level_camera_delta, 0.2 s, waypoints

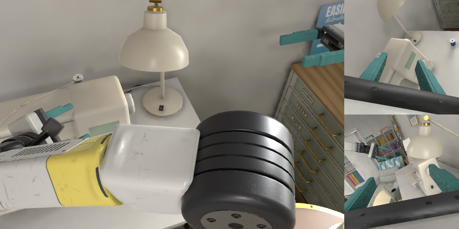R 306 534 678, -98 7 -20, -18 23 96, 110. L -192 560 460, 23 53 82, 47 68 -56, 60. Camera 1002, 1 75 66, 100 -2 0

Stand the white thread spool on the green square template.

R500500499500500500500 L482512540493511520500
